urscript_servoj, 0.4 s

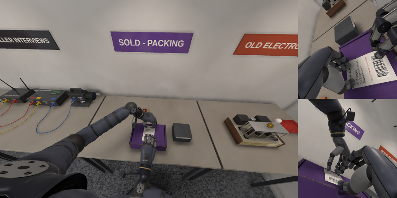R joints 3 5 -77 89 -95 -73 103, 380 97 127, 86 12 -50, 51 -3 86, 40, tips 16 16 124, 21 72 125, 4 71 125, -13 72 122, -28 74 110. L joints 28 33 -42 97 63 -65 -35, 487 108 100, 0 -1 -100, -34 94 -1, 30, tips 13 -24 124, 21 -70 125, 4 -69 125, -12 -70 122, -27 -72 109. Torso joints 812. Base. Camera 127 20 728, 70 18 -69, 25 -97 0
servoj([0.0498, 0.0952, -1.3447, 1.5550, -1.6554, -1.2724, 1.7942]) # right
rq_move(148) # right
set_thumb([0.016, 0.016, 0.124]) # right
set_index([0.021, 0.072, 0.125]) # right
set_middle([0.004, 0.071, 0.125]) # right
set_ring([-0.013, 0.072, 0.122]) # right
set_little([-0.028, 0.074, 0.110]) # right
servoj([0.4919, 0.5809, -0.7274, 1.6945, 1.1064, -1.1416, -0.6094]) # left
rq_move(175) # left
set_thumb([0.013, -0.024, 0.124]) # left
set_index([0.021, -0.070, 0.125]) # left
set_middle([0.004, -0.069, 0.125]) # left
set_ring([-0.012, -0.070, 0.122]) # left
set_little([-0.027, -0.072, 0.109]) # left
set_torso([0.812])
set_base([0.000, 0.000, 0.0000])

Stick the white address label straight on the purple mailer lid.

servoj([0.0360, 0.1044, -1.3455, 1.6118, -1.6524, -1.2718, 1.7470]) # right
rq_move(163) # right
set_thumb([0.015, 0.022, 0.125]) # right
set_little([-0.027, 0.073, 0.110]) # right
servoj([0.4900, 0.5788, -0.7316, 1.6790, 1.1065, -1.1413, -0.6176]) # left
rq_move(210) # left
set_thumb([0.016, -0.034, 0.122]) # left
set_index([0.021, -0.065, 0.124]) # left
set_middle([0.004, -0.067, 0.125]) # left
set_base([0.000, 0.000, -0.0002])
